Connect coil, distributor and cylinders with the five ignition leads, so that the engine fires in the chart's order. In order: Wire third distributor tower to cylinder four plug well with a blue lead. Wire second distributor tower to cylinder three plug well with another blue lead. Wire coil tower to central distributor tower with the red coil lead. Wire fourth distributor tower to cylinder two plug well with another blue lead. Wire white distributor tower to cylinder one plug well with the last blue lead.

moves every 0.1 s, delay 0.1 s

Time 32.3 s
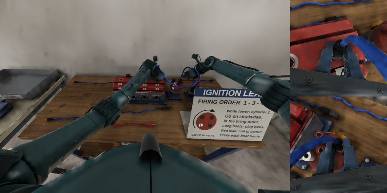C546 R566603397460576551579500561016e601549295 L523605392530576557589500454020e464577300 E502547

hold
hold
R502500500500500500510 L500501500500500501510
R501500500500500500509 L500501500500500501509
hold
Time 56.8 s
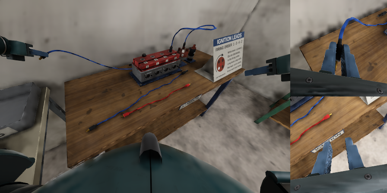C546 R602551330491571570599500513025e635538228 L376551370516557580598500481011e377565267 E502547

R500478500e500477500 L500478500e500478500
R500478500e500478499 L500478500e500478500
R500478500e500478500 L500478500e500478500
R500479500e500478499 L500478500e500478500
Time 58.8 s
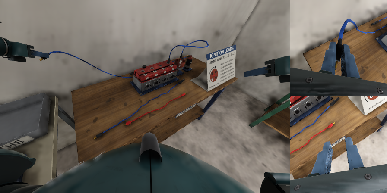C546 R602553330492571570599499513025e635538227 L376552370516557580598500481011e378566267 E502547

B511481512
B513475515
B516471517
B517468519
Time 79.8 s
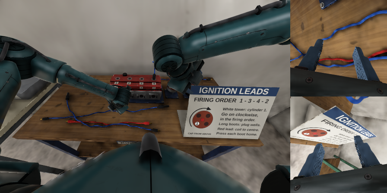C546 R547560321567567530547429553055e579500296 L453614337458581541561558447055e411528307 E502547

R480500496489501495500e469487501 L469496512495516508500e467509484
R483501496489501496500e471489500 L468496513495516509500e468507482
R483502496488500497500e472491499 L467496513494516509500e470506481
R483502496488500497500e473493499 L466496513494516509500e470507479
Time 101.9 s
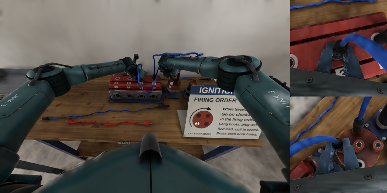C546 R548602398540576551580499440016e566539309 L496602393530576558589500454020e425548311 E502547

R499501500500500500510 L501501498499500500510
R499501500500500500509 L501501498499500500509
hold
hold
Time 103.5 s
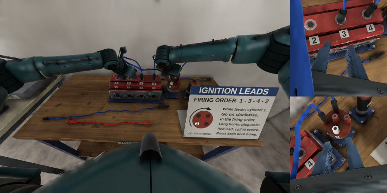C546 R539580364539576552580500440025e582519303 L482582366530576558589500454029e398536300 E502547

R501493445e517488490 L476493476500496500500
R505497445499501500500e517491490 L474497479500495500500
R510499446499502500500e518494490 L472500480500494500500
R516500449e520496489 L469501479499494500500
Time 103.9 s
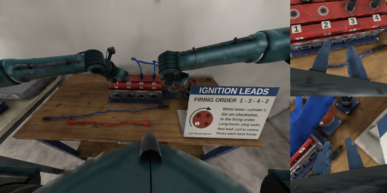C546 R541577341539576552580500440025e590514299 L470580356525576560592500461029e388535291 E502547

R518501459499502500500e519497489 L472500480499495500500
R515501471499502500500 L479500485500496500500
R509501484 L488501492500497500500
R504501494 L495501497
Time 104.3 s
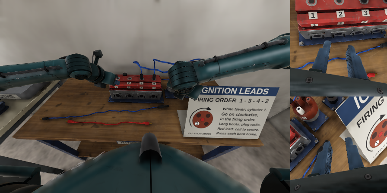C546 R547577328540576551579500438025e596514295 L461580350522576561594500467029e381535283 E502547

hold
hold
hold
hold
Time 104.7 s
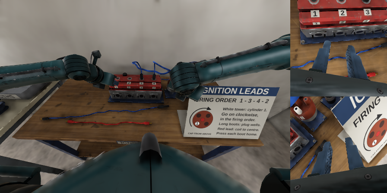C546 R547577327540576551578500438025e596514295 L461580350522576561594500467029e381535283 E502547

hold
B500501500
B500506500
B501513501
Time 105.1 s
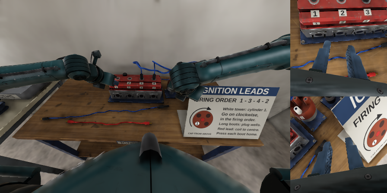C546 R547577327540576551578500438025e596514295 L461580350521576561594500467029e381535283 E502547

R499500500 L498501500 B501521501
B501527502
B501529502
B501527502
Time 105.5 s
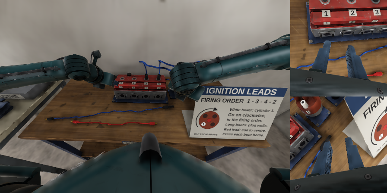C546 R547577327540576551578500438025e596514295 L461580350522576561594500467029e381535283 E502547

B501521501
B500514500
hold
hold
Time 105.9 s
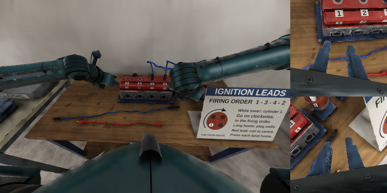C546 R547577327541576551578500438025e596514295 L461580350522576561594500467029e381535283 E502547

hold
hold
hold
hold
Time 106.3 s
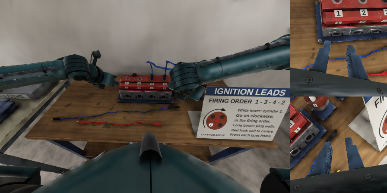C546 R547577327540576551578500438025e596514295 L461580350522576561594500467029e381535283 E502547

hold
R499501500499499498530 L498501500501500502526
R498503500497497496500 L495503499502501504500
R496506500495494493500 L491506497503502508500
R494508499493491490500 L487508496503503512500
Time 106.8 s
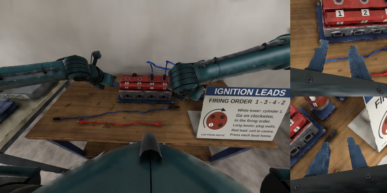C546 R546578327542576550580495441041e594514297 L459581349519576563594504466046e381536283 E502547

R494509499491490489500 L485508496504503514500
R494510500490490488500 L484508496504503515500
R493510500490489488500 L484510496503503516500
R493509499490489489500 L484509496502503516500
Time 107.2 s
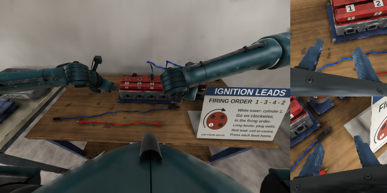C546 R544582327548575546585474455055e586514300 L453584348506575566589526463055e380536282 E502547

R493509499489490489500 L484509496501503515500
R493510499489490489500 L484509496500502515500
R493510500489490489500 L484510495499502516500
R494510500488490490500 L485509495498503516500e503496504
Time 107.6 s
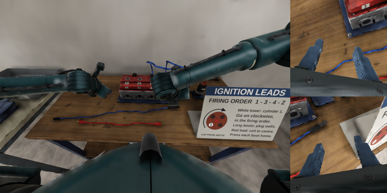C546 R541586327553574543585454474055e579516303 L446589346492573567579546460055e381537283 E502547

R494510499488490490500e482501505 L484509495498503516500
R493510499488490490500 L484509495497502516500
R493510499488490490500 L484510494496502515500
R493511499487491491500 L485510495495502515500
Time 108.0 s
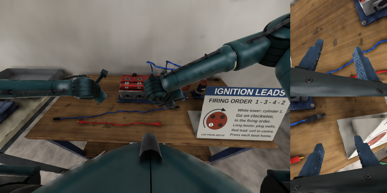C546 R538590326557572538580440493055e573516305 L440592344479572566567560456055e382536284 E502547

R493510499487491491500 L485509495494502515500
R493510499487490491500 L484509494493502515500
R494510499486490492500 L484510494493502515500
R494510499486491492500 L485510494492502514500
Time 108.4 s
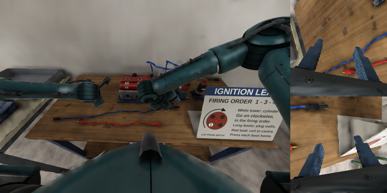C546 R535595326563571532569430520055e565521307 L432597341463571560549570447055e384536287 E502547

R493511499486491492500 L485510494491502514500
R493511499486491493500 L485510494491501513500
R493510500486491493500 L485510494490501512500
R494510499485491493500 L485510494489501512500e507496507
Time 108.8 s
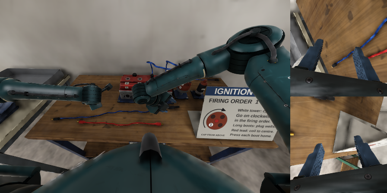C546 R532600326567570526557430543055e560525309 L426601339451570552533570437055e386536289 E502547

R494511499485491494500 L486510494488502512500e507498507
R494511499485491494500 L487509494488502511500e506499506
R494510499485492494500 L486510493487501510500
R493510499484492495500 L486510494487501510500
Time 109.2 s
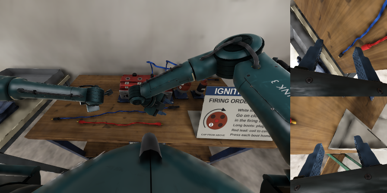C546 R529604325570568520543437565055e554529309 L420605336440569542520563424055e388535292 E502547

R494511499484491495500 L487510494486501509500
R494511499485491496500 L487511494485501508500
R493513499485492496500 L486512493485501506500
R491514499484492496500e484513499 L484514492484501505500
